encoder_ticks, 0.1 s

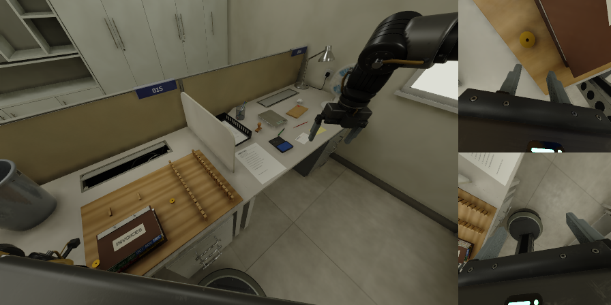R joints 125 28 -126 90 -72 31 147, 569 -285 428, 0 0 -100, 0 -100 0, 110. L joints 4 93 -81 119 -13 -26 96, 118 531 56, 0 0 -100, -1 -100 0, 47. Torso joints 830. Base. Camera 130 10 776, 69 8 -72, 12 -99 0
3473,2366,612,3075,1229,2396,3724,110,2088,3101,1121,3401,1896,1756,3135,47,830,0,0,2048

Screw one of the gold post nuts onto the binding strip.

3473,2366,612,3075,1229,2396,3724,110,2094,3102,1129,3396,1881,1764,3129,47,830,0,0,2048
